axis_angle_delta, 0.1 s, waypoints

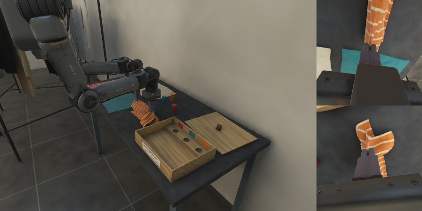R 439 -76 854, 0 0 -100, -98 -22 0, 2. L 402 89 855, 0 0 -100, -98 -22 0, 2. Base. Camera 136 -971 1402, 31 82 -48, 93 -36 1

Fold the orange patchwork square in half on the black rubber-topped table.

right position: 2.2 0.2 -1.5; rotation: 0.04 -0.22 0.97 0.8; gripper: 0.2
left position: 2.2 0.2 -1.5; rotation: 0.39 0.92 0.07 0.4; gripper: 0.0
base: 0.0 0.0 0.0
